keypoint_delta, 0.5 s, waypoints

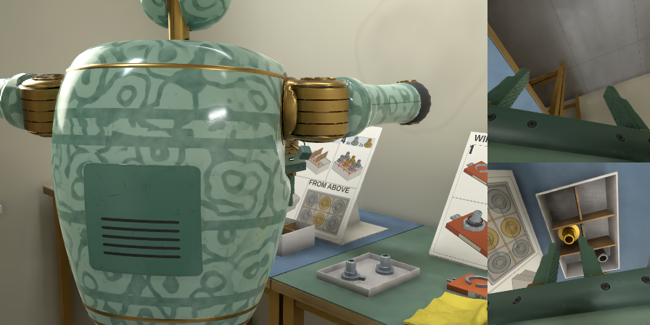R 92 374 1433, 0 100 0, -72 0 -69, 29. L -339 375 1466, 1 100 0, -100 1 -9, 110. Base. Camera 471, 0 19 98, 100 0 0

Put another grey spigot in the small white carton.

R499501500 L500500500 B506518470
